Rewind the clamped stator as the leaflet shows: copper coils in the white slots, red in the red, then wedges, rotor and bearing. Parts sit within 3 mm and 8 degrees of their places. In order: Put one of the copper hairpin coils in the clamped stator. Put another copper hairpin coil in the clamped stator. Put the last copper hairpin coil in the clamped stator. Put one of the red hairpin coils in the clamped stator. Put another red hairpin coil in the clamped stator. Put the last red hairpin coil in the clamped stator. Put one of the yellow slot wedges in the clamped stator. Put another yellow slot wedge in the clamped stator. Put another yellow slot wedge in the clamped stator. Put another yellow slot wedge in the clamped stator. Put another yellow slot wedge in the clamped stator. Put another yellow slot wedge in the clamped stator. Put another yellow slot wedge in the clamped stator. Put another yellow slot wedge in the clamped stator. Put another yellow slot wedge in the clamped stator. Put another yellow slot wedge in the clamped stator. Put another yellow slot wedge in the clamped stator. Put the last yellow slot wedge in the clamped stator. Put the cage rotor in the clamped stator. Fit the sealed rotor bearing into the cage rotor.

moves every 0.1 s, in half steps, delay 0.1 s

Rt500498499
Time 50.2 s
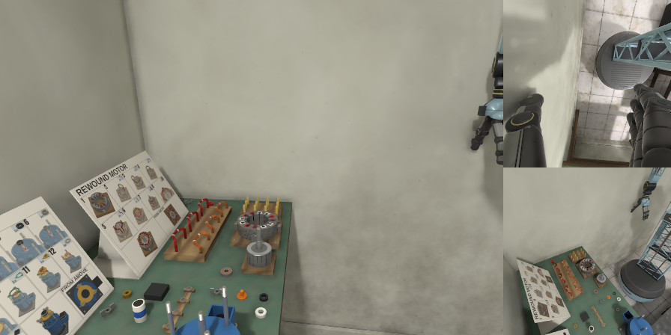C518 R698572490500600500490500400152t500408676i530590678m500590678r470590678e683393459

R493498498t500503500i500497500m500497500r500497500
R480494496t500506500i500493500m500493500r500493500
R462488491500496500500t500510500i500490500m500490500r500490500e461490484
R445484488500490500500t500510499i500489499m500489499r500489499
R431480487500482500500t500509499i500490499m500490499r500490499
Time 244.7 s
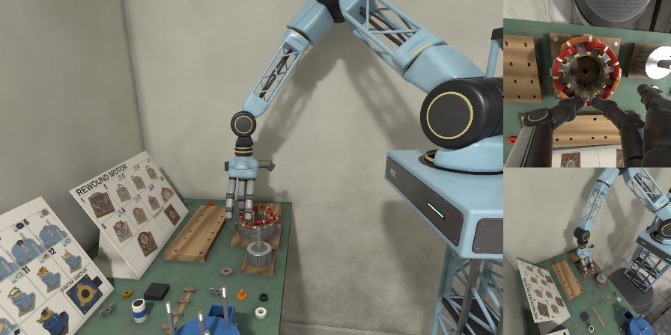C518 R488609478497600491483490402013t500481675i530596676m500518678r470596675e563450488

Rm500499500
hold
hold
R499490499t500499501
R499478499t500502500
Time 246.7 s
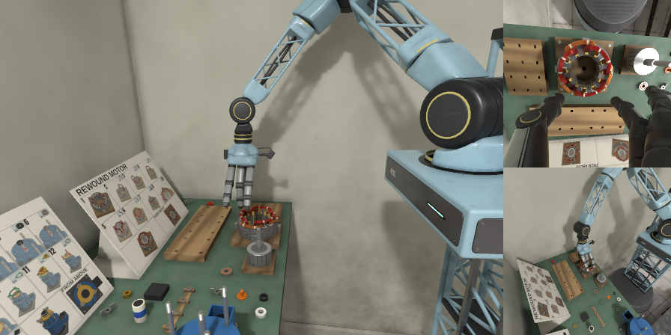C518 R488598478497600491483490402120t500428682i530597675m500571683r470623659e568444485

Rm500515496
Rt500493498
Rt500498498i500497500m500500499r500501499
R502498496500502500500t500503499i500494500m500494499
R502498490500508500500t500508499i500491500m500491499
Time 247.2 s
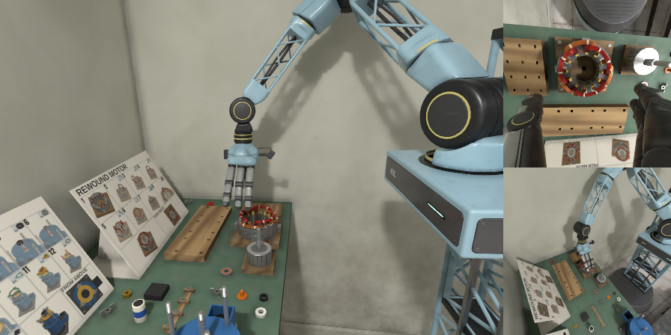C518 R488598478497600491483490402152t500409677i530589678m500589678r470623658e568444485

R504498480500514500500t500510499i500490500m500490499
R507498472499520499500t500510499i500489500m500490500
R509498465497524500500t500510500i500489500m500490500
R509498462497526500500t500508500i500489500m500489500
R512500462497524500500t500507500i500489500m500489500
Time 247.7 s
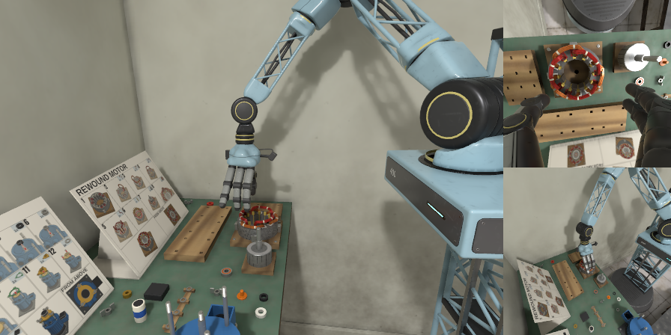C518 R490598472496599490469490405130t500422676i530574678m500574678r470623659e567441481

R509500462497524500500t500506500i500489500m500489500
R510500461496526498500t500507500i500489500m500489500
R510498464496526498500t500508500i500495500m500494500
R510498464497526500500t500509499i500495500m500494500
R510500464497526500500t500509499i500495500m500495500
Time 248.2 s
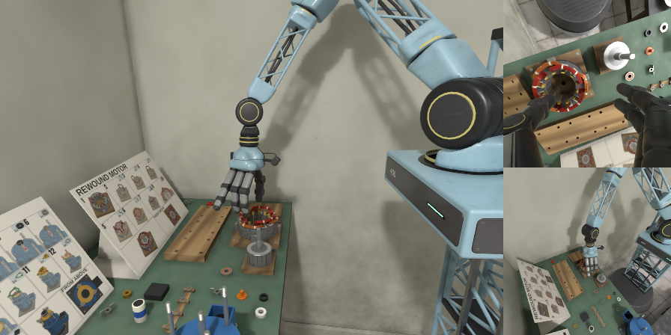C518 R492598462495599489447488416104t500431676i530559678m500559678r470623659e564436474

R509500462497526500500t500510500
R509500462497524500500t500500501
R510500461497524500500t500504501i500494500m500494500r500499501
R510500464497526500500t500499500i500499500m500500501r500502498
R510500461497526500500t500504499i500501500m500501500
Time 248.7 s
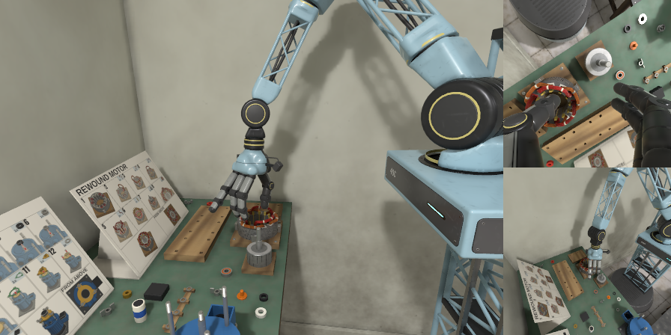C518 R495598451491599488427486433089t500439676i530552678m500552678r470622659e560430464

R510498464497526500500t500504499
R509498462496526501500t500503500m500501500r500503497
R510500464496524501500
R511502465499522501500
R508504468499522501500
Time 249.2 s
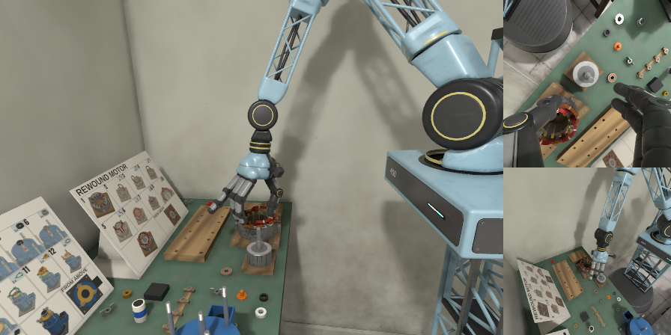C518 R497598441488599488414483452088t500443676i530554678m500554678r470622659e557426455

R505506476499516501500
R503508489
R502506496500502500500
R500502497
hold
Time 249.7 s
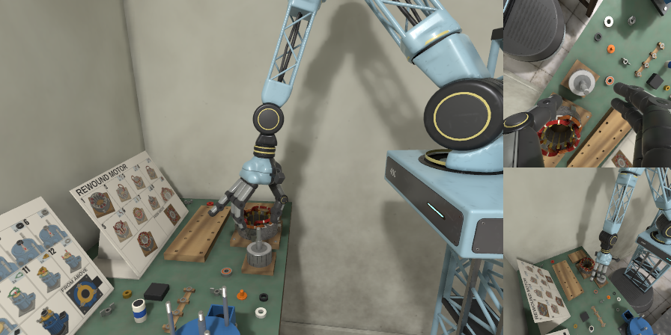C518 R498600437486598488410483461088t500443676i530554678m500554678r470622659e554426452

hold
R500504500t500501500i500498500m500498500r500503498
R500510500t500505500i500495500m500495500
R500518500t500508500i500491500m500491500
R500522500499500499500t500511500i500489500m500489500
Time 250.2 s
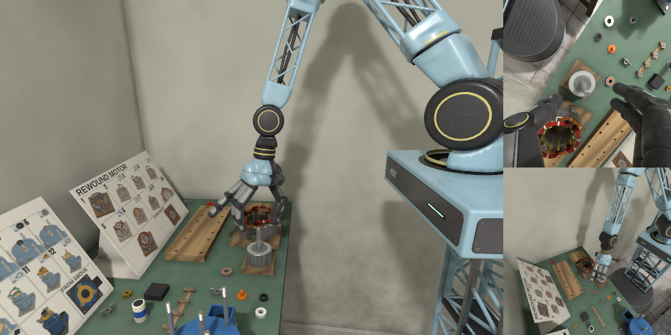C518 R498601437486598489409483461083t500445676i530552678m500552678r470624658e553426452

R500520500t500512500i500488500m500488500
R500514500t500512500i500488500m500488500
R500512500t500512500i500488500m500488500
R500512500t500512500i500488500m500488500
R500512500t500512500i500488500m500488500
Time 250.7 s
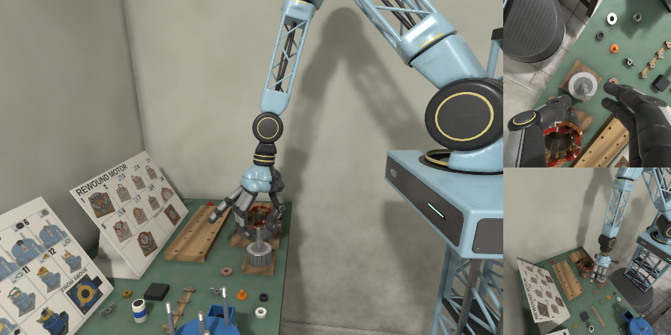C518 R498605437487598488409483461050t500461676i530534678m500534678r470625657e549429453

R501512499t500512500i500489500m500489500
R501512499t500506500i500495500m500495500
R500512500t500506500i500496500m500496500
R500512500t500503499m500498499
R500512500t500506498i500495499m500495499r500496504
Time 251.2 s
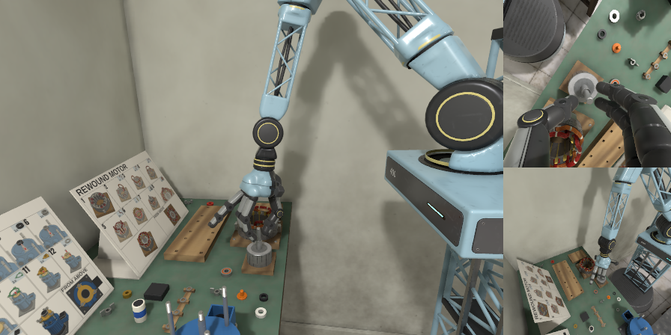C518 R498609437487598488409483461026t500474676i530523678m500523678r470625657e545432454

R500512500t500502500i500499500m500499500r500501500
R500512500t500503499i500498499m500498499r500499501
R500512500t500499501i500501501m500501501r500501499
R500512500t500500501
R500512500r500503497
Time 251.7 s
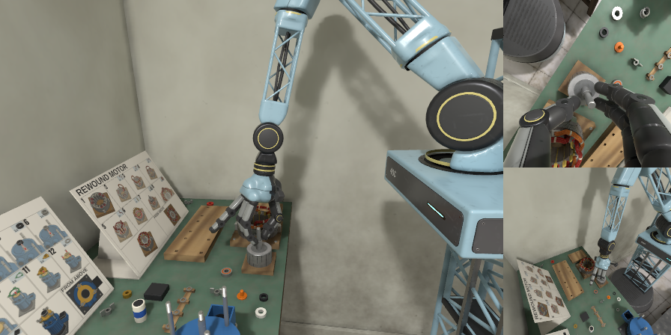C518 R498612437487598488409483461022t500476676i530521678m500521678r470622659e542434454

R500512500
R500510500
R500510500t500502500i500497500m500497500
R500508500t500506500i500494500m500494500r500503497
Ri500494500
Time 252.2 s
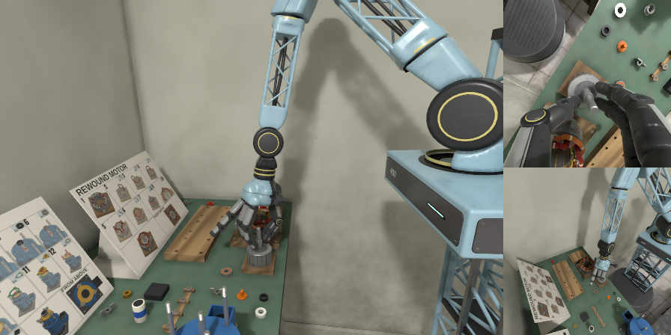C518 R498615437487598488409483461018t500478676i530519679m500519679r470622660e539436454

Rt500505500i500494500m500494500
R500502500t500505500i500494500m500494500r500503497
Rt500505500i500494500m500494500
Rt500505500i500493499m500498499
Rt500501500i500498499m500497499
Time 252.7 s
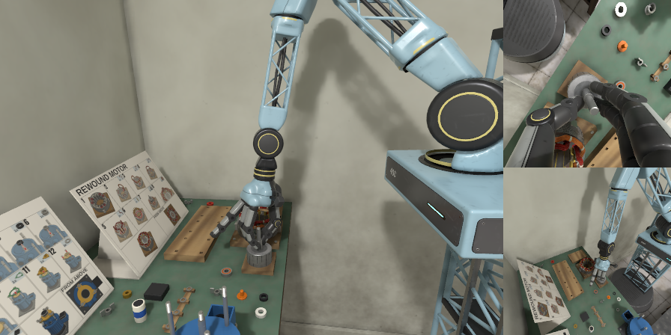C518 R498615437487598488409483461006t500484676i530512679m500513679r470621660e539436454

Rt500508496i500494497m500491496r500502498
Rt500516492i500489494m500484493r500498501
Rt500521489i500485493m500480491r500495504
Rt500517492i500489495m500483493r500493505
Rt500518491i500488494m500484493r500495504
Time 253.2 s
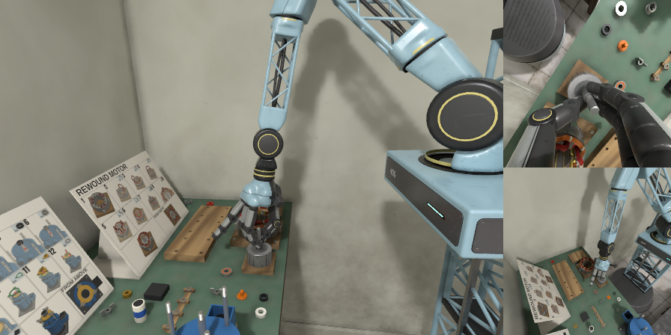C518 R498616437487598488409483461000t500489674i530506676m500510677r470614666e539437454

Rr500497502
Rt500518491i500487494m500483493r500499500
hold
hold
R501496499
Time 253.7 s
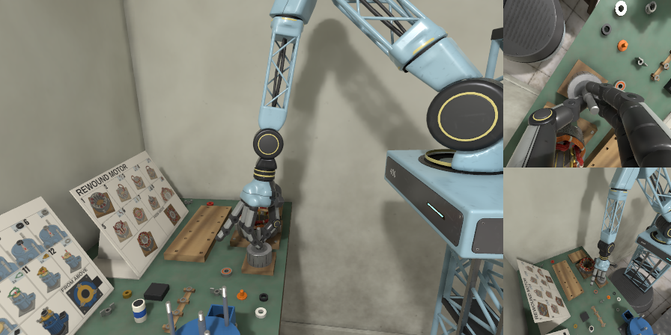C518 R498616437487598488409483462000t500489674i530505676m500509678r470604673e539437454

hold
R501492499
R501488499
R501484499
R501482499
R500484500
R500488500
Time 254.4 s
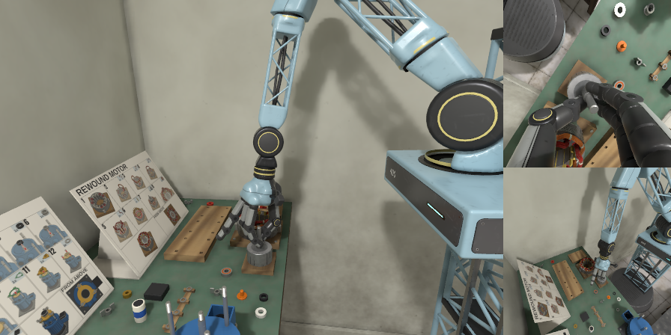C518 R498614437487598489409483461000t500489674i530505676m500508678r470602674e540435453

R501482501
R503484500
hold
hold
hold
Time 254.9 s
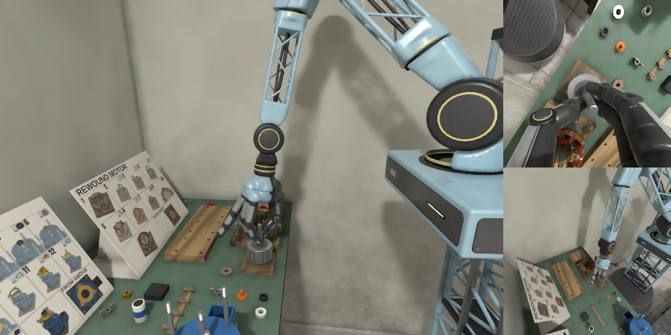C518 R498612437487598488409483461000t500489674i530505676m500508678r470602674e542434453

hold
R501488499
R500480500
R501464501
R503446503497500500500
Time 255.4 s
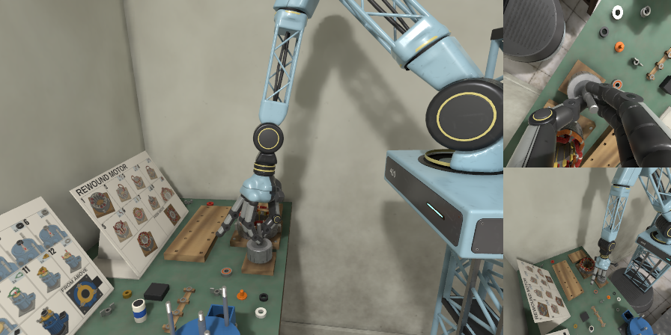C518 R498611437487598488409483461000t500489674i530505676m500508678r470602674e544432453

R501432513
R502424526497502500500
R499430547
R500440565499502499500
R499460585499504499500e562504547
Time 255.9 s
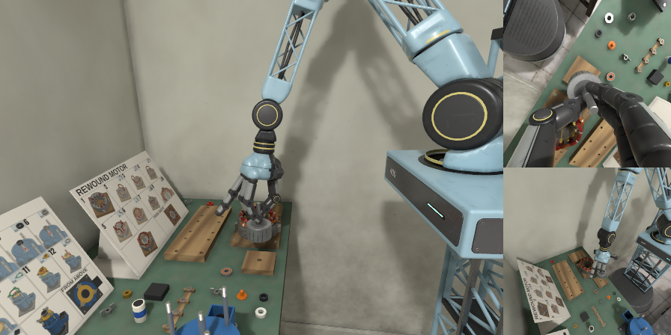C518 R499595444486598488409483462000t500489674i530505676m500508678r470602674e563424457

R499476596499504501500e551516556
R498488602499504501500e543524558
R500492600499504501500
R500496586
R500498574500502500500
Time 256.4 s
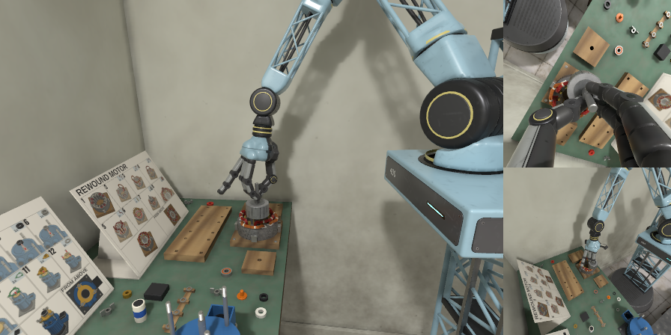C518 R498591469486598488408482465000t500490674i530506677m500507677r470602674e574429471

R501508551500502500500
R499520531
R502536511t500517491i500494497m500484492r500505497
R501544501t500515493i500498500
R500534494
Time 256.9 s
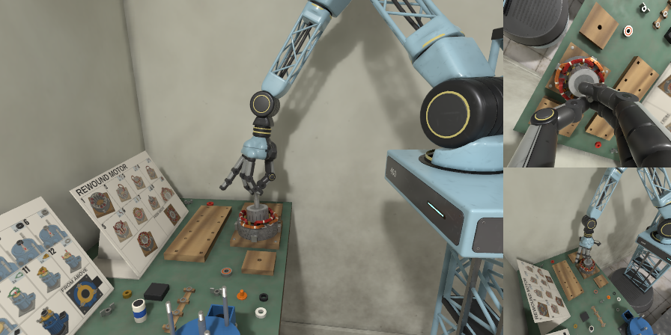C518 R498596480485598488408482466000t500494672i530493670m500509678r470603673e573435477

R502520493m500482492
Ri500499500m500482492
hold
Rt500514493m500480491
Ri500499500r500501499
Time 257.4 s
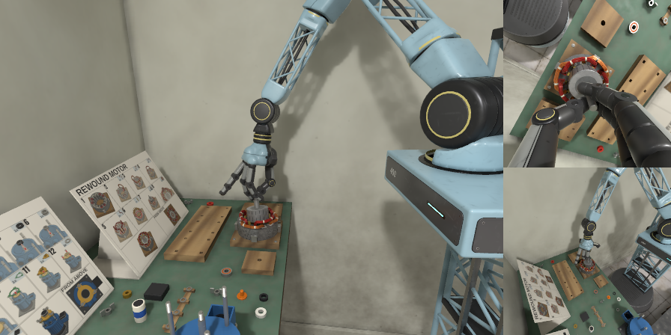C518 R498600480485598488408482466000t500495672i530492671m500510679r470607671e572436478

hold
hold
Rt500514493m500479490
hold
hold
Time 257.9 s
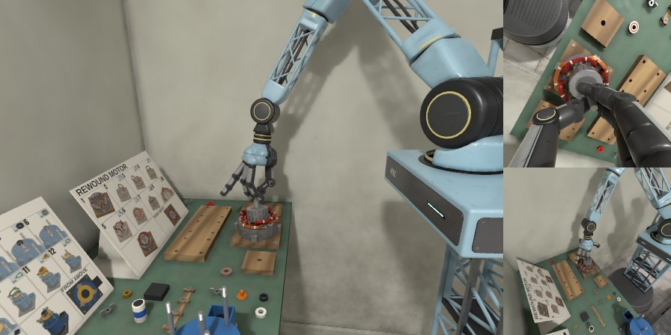C518 R498600480485598488408482466000t500497672i530491671m500510679r470603673e572436478

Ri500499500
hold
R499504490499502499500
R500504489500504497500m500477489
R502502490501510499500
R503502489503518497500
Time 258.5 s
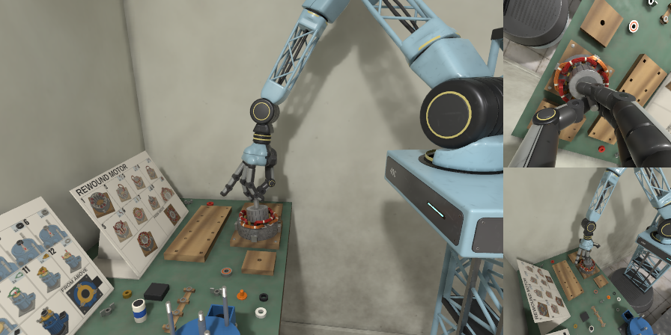C518 R498600480486598489407483468000t500497672i530490671m500512680r470603674e571436478

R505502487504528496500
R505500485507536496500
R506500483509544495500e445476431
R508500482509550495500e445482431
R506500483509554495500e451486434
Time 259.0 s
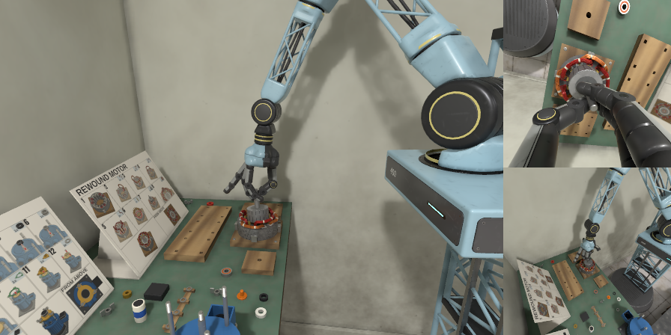C518 R500599479487599498401487498000t500497672i530490671m500512680r470603674e563430467

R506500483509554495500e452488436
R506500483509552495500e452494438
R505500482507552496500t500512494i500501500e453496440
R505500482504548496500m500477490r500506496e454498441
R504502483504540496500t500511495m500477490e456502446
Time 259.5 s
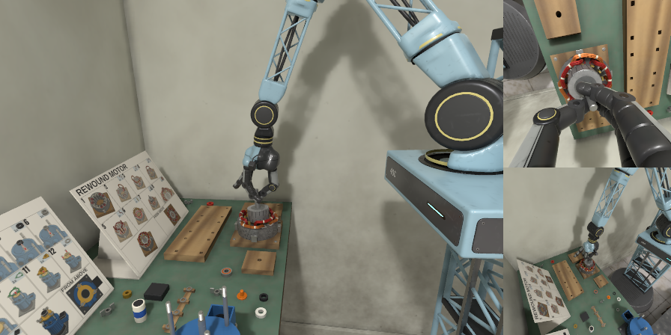C518 R502599477492599510411489544000t500498671i530490670m500513680r470603674e553426452

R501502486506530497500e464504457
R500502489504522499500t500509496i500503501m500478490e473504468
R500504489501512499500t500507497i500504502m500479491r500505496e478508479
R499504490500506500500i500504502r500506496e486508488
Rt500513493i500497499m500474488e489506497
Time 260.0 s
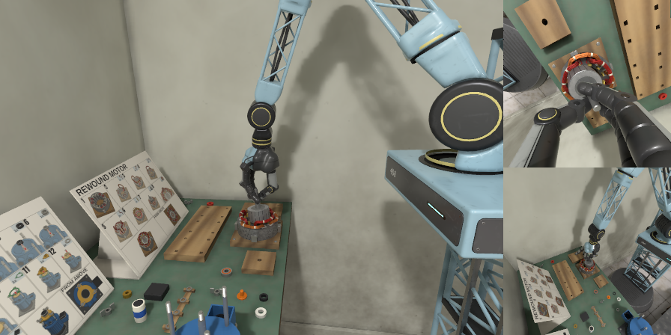C518 R502599476497599513422489561000t500498672i530493671m500513680r470604673e547425443

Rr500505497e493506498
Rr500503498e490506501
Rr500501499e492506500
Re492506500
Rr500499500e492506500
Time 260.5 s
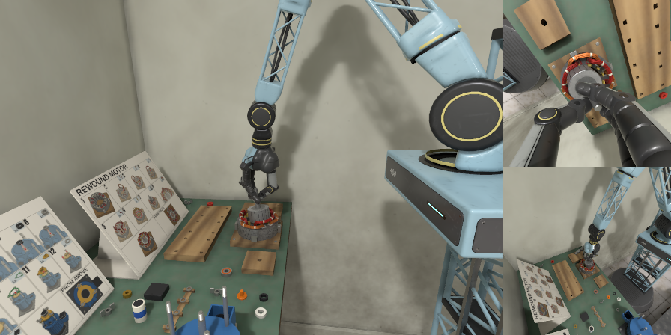C518 R502599476496599514422489562000t500499672i530490670m500514681r470608670e546425442

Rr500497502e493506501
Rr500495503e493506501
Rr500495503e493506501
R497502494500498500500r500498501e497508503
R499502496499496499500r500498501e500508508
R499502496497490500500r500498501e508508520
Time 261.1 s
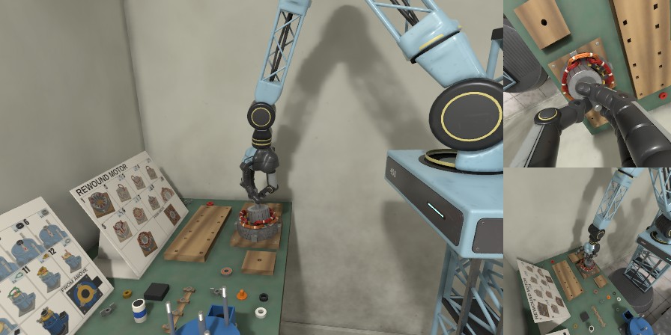C518 R502599476497599514422489561000t500499672i530489670m500514681r470603673e547425442

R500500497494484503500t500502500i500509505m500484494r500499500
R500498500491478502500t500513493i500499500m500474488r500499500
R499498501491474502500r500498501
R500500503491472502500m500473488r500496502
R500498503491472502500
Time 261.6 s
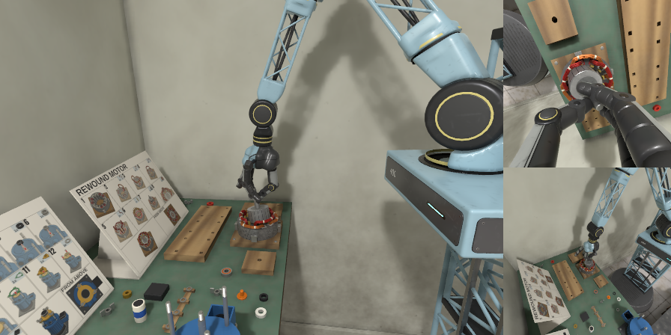C518 R502598477493600507411491545000t500499672i530489671m500514681r470600674e555426454

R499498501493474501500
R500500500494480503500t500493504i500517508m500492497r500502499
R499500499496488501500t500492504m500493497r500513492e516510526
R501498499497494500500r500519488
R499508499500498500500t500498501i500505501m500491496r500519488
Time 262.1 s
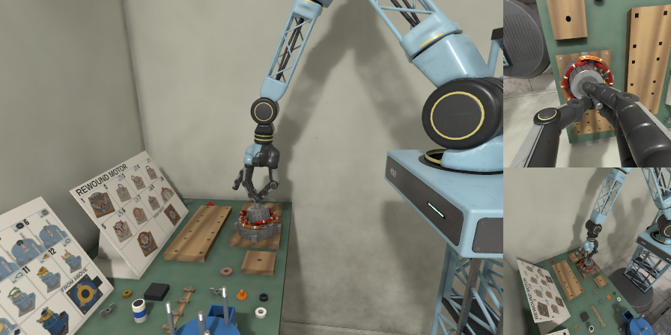C518 R502598477492600501405492531000t500493675i530502677m500513681r470607670e561428462

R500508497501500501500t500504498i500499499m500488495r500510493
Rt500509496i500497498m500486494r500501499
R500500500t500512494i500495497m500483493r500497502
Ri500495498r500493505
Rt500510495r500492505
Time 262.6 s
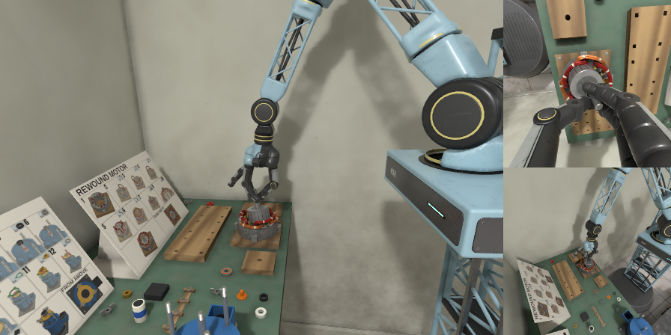C518 R501599478491600502405491531000t500495674i530498674m500512680r470614665e561428462

Rt500509495m500484493r500493505
Rt500506496i500501500m500486494r500495503
Rt500503497i500504501m500489495r500492505
Rt500502498i500505502m500490496r500492505
Rt500501498m500491496r500492505
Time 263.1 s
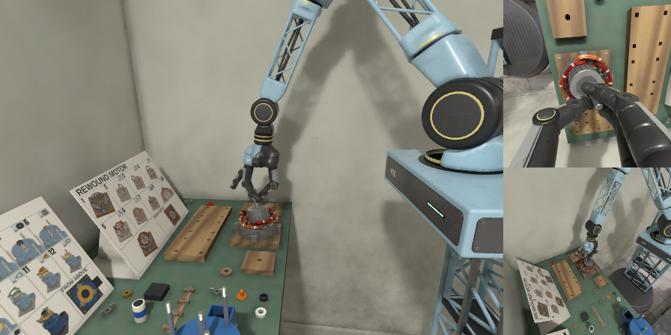C518 R501599478491600502405491531000t500494674i530498674m500512680r470605671e560428462

Rt500498500i500505503m500495498r500491504
Rt500497500i500506502m500497498r500496502
Rt500492501i500511503m500502499r500510494
R500498497499504499500t500487502i500516503m500507499r500520489
R499496499494508497500t500487502i500516503m500508499r500526482
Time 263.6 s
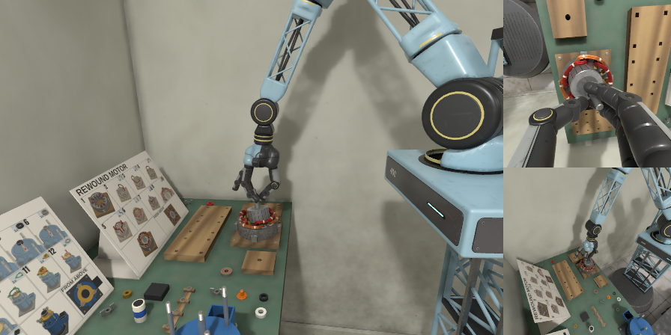C518 R502599478492600502406492532006t500486674i530505676m500515680r470606671e561428462

R496496498490514495500t500491501i500516503
R497496500488520492500t500496500i500513502m500502498r500511491
R497498497485524492500t500499500i500505500
R497498497485524492500i500500499m500498498
R499498499485524492500m500495498
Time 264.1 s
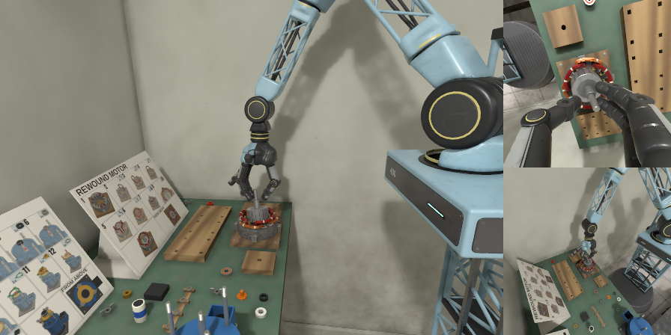C518 R501598478497600492412501548024t500478676i530521678m500525679r470625657e563431468

R500498497485522492500i500498500m500493498
R501498499489518494500t500501500m500491497
R500498500493510495500m500490497
R501500499496504498500m500489497
R503500497m500488497
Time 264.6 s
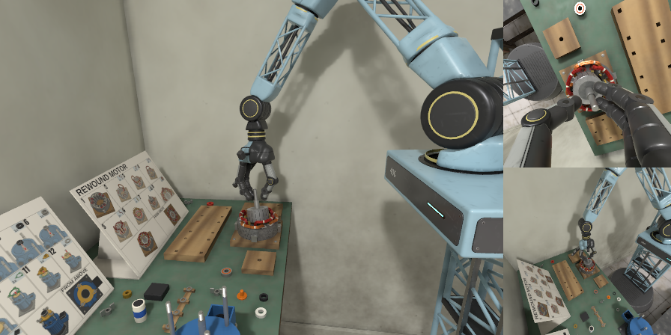C518 R500598478500599483420510559021t500479676i530519678m500523678r470625657e563434472

R506500497m500488497
R506500495
Rm500488497
R509502495m500488497
R509502495m500488497
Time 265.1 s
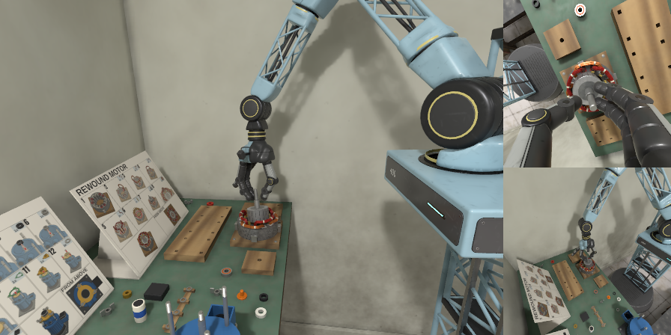C518 R501597477500599483420510559018t500479676i530519678m500520678r470625657e564434472

hold
R506502497
hold
hold
R503500497m500493498
Rm500494498
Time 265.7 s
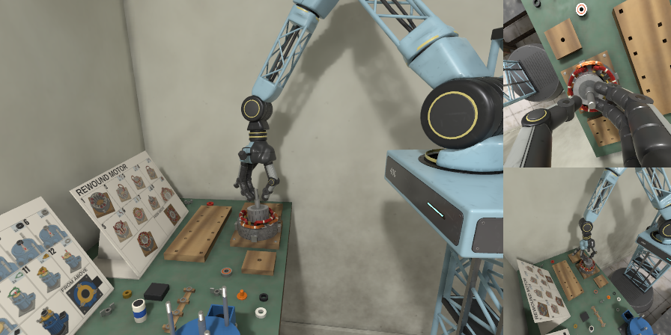C518 R501598477500599483420510559014t500479676i530519678m500516678r470625657e564434472

R503502497
R503506497m500495498
R503508497
R503508497
R504508499m500496499
R504510499
